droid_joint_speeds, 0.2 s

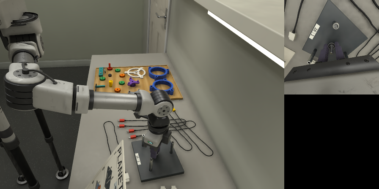R joints 77 94 -104 85 -84 77 -140, 704 -335 38, 0 0 -100, 55 84 0, 21. Torso joints 638. Base. Camera 587 -802 641, 11 80 -59, 99 -12 2

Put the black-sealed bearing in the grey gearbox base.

[-0.01, -0.03, -0.03, -0.01, -0.03, -0.04, 0.00, 1.00, -0.001, 0.000, 0.000, 0.00]
